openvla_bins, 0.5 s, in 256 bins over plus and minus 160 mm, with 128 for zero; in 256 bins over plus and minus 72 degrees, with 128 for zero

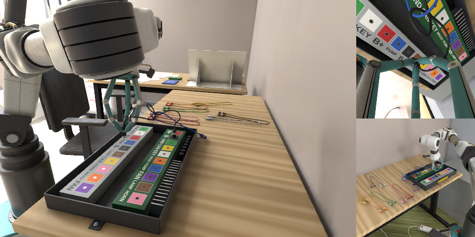R -156 27 609, -2 100 -1, 5 -1 -100, 8, tips 0 -9 198, 10 5 199, -9 5 199. Base. Camera 346, 2 -93 -36

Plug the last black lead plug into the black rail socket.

127 139 131 128 129 128 0 128 124 129 132 130 130 124 130 130 128 128 128
